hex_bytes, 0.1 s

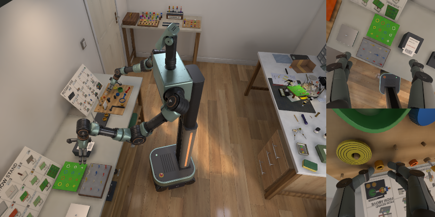R -541 1354 1453, -56 82 -15, -5 -22 -98, 29, tips 0 -23 145, 12 23 146, -12 23 146. L -483 1060 589, -29 96 -7, -24 0 97, 126, tips 0 75 145, 12 -74 147, -12 -74 147. Base. Camera 1384, 0 75 66, 100 0 0

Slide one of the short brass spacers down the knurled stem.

800800800800800800D738007E380980080F80C80080980C7FB8007FB800800800000800800800800800800800800800800800800
